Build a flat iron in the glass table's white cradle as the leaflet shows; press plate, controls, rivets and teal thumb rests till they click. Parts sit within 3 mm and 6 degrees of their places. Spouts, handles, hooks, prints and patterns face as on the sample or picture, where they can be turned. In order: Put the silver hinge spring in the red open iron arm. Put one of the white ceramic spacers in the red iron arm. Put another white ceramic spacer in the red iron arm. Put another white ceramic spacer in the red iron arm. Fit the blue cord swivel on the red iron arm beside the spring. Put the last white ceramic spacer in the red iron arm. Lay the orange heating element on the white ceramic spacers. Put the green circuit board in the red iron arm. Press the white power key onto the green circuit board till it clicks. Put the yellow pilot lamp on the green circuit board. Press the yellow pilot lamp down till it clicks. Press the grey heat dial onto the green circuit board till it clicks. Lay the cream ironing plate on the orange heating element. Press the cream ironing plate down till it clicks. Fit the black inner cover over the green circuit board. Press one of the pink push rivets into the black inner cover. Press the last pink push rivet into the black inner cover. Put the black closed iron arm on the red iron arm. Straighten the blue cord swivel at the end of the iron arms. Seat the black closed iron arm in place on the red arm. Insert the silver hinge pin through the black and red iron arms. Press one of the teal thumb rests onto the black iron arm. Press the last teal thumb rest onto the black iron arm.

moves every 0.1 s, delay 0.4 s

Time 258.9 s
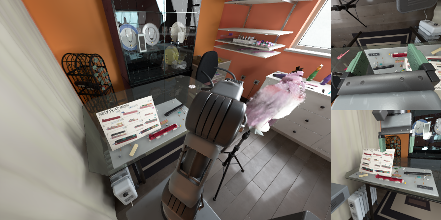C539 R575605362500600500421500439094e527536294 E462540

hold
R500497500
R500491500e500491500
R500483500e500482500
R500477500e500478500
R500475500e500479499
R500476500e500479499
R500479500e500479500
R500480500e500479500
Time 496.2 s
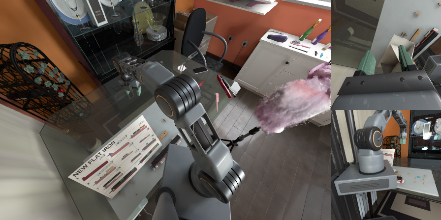C557 R456623363500600499598500482056e510555300 E512558

B520500556
B522501564
B524501571
R499500499 B526501576
B527502579
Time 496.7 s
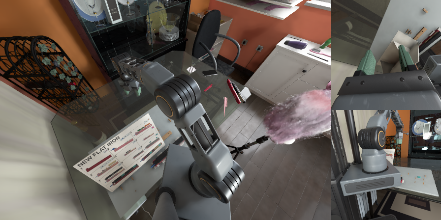C557 R456623363500600500598500482056e510555300 E512558

B529502586
B530502587
B531502585
B529502583
R497500499 B527502583
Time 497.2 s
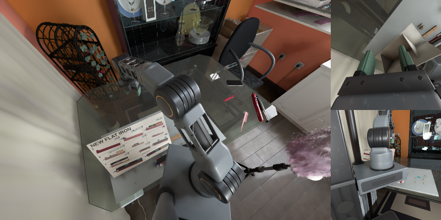C557 R456622364500600501598500482056e510556305 E512558

B526502580
B526502575
B523502567
R499501502 B521502560
R500501502 B518501551
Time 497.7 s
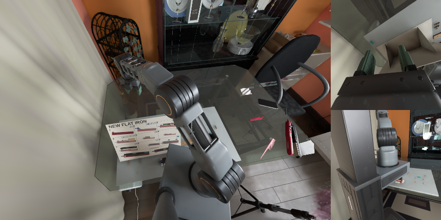C557 R457623367500600500598500482056e510557307 E512558

B515501542
B512501533
R500501502 B508501523
B505501512
R501501503
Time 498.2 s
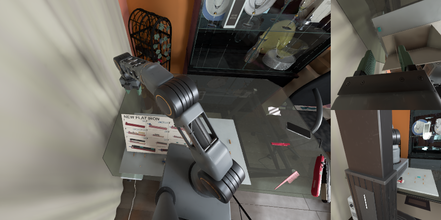C557 R457623367500600500598500482056e510557307 E512558

hold
hold
hold
R500506502500500500494 B500500500
R499513502
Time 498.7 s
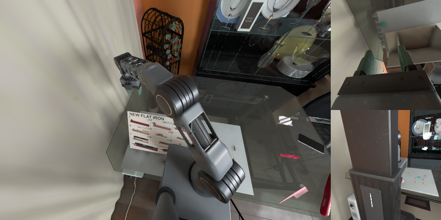C557 R457623367500600500598500482056e510557307 E512558

R498524501
R496534500
R496545500500499500500
R495554500
R495558500
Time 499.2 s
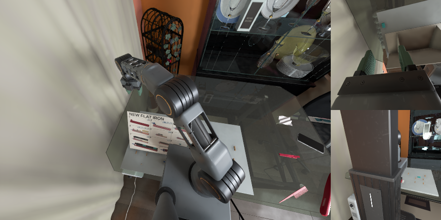C557 R457626367500600500598500482056e510558308 E512558

R495558500500499501500
R495558500
R495559500500499500497
R495552500
R497546500
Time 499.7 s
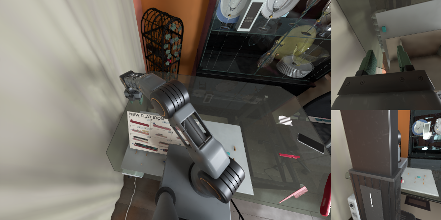C557 R455650366500600500599500483050e505567311 E512558

R499539501
R499533502
R499524502
R499515502
R500508501
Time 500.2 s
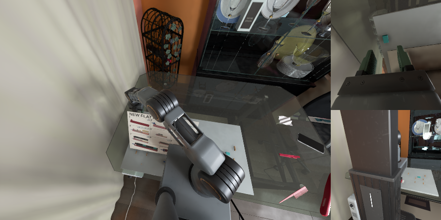C557 R453679365500600500599500484050e500583316 E512558

hold
hold
hold
hold
hold
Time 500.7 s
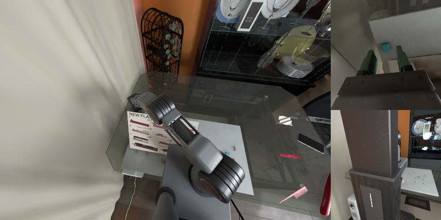C557 R453690365500600500599500484047e498591317 E512558

R499503504
hold
R499503503
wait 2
R500506501500500500484
R499511500500499500500
